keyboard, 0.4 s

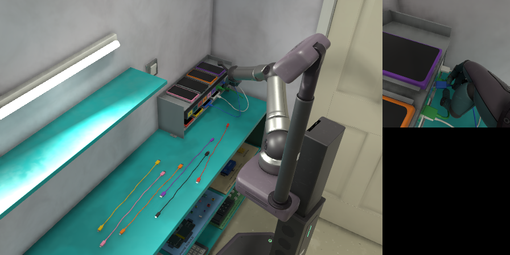R 219 1245 1875, -36 90 25, 56 0 83, 1, tips 16 37 106, 18 61 109, 6 44 74, -10 40 65, -22 39 59. Base. Camera 2165, 1 64 77, 100 -1 0

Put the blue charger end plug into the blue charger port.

> a10 f1 w3 x1 thumb 1 5 -2 index 0 -1 -2 B 0 0 0.1
